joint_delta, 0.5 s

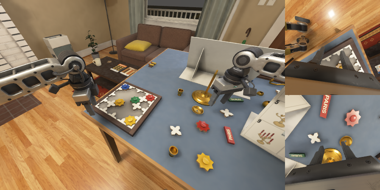R joints 83 79 -86 101 88 -86 20, 402 -417 82, 1 0 -100, -4 100 0, 55. L joints 79 35 -80 94 -99 94 149, 470 140 83, 0 0 -100, 100 1 0, 50. Torso joints 362. Base. Camera 122 -15 442, 73 -13 -67, -18 -98 0

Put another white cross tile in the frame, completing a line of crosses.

R454561495422504553363500
